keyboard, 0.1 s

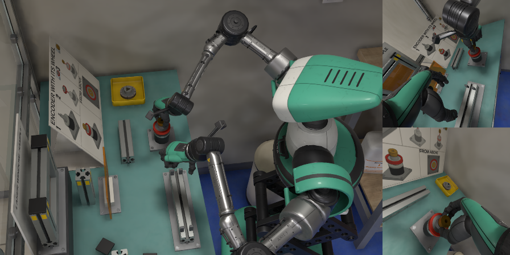R -45 1392 1124, -1 100 -1, -47 0 88, 23, tips 15 28 124, 24 68 125, 5 66 125, -10 43 56, -22 42 51. L 17 1300 877, 0 100 0, 86 0 -51, 68, tips 15 -5 125, 24 -88 126, 6 -88 126, -10 -40 66, -21 -39 60. Base. Camera 1502, 3 78 62, 100 -4 0

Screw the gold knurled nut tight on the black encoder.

R> d1 e12 x15 L> x1
